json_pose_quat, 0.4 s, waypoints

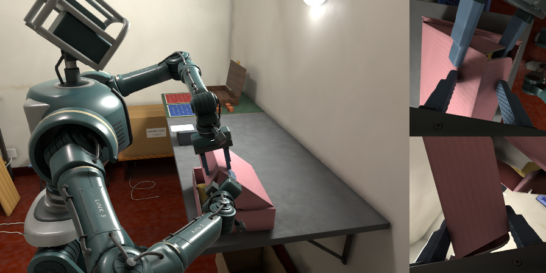R 418 -112 170, 27 95 -15, -64 6 -77, 70. L 411 -80 204, 20 -2 -98, -98 8 -21, 56. Base. Camera 202 -875 666, 19 90 -40, 98 -21 0
{"right": {"position": [0.418, -0.112, 0.170], "rotation": [0.638, -0.674, 0.350, 0.129], "gripper": 0.070}, "left": {"position": [0.411, -0.080, 0.204], "rotation": [0.070, -0.673, 0.732, -0.076], "gripper": 0.056}, "base": [0.000, 0.000, 0.000]}

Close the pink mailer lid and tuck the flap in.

{"right": {"rotation": [0.638, -0.672, 0.352, 0.131], "gripper": 0.065}, "left": {"position": [0.415, -0.080, 0.202], "rotation": [0.069, -0.673, 0.732, -0.077], "gripper": 0.049}}
